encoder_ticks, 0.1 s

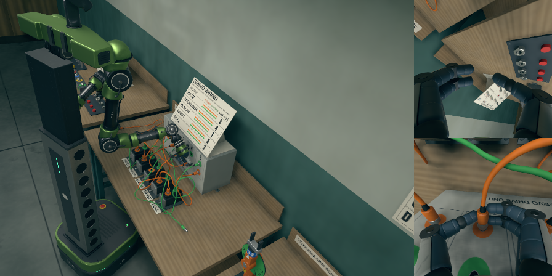R joints 32 -16 115 -45 -74 -101, 328 -482 123, 14 -21 -97, 25 95 -17, 11, tips 0 -15 129, 12 13 129, -12 13 129. L joints 5 -18 132 -34 -97 -51, 441 320 230, 67 10 -74, -52 77 -36, 30, tips 0 24 129, 12 -23 131, -12 -23 131. Torso joints 763. Base. Camera -805 -1293 1359, 69 42 -59, 59 -80 11
2415,1864,3353,1536,1205,895,11,0,-15,129,12,13,129,-12,13,129,2105,1846,3548,1659,945,1472,30,0,24,129,12,-23,131,-12,-23,131,763,0,0,2048

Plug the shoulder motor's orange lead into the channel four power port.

2414,1866,3351,1536,1204,894,0,0,4,116,12,-2,120,-12,-2,121,2104,1846,3547,1659,945,1472,30,0,24,129,12,-23,131,-12,-23,130,763,0,0,2048
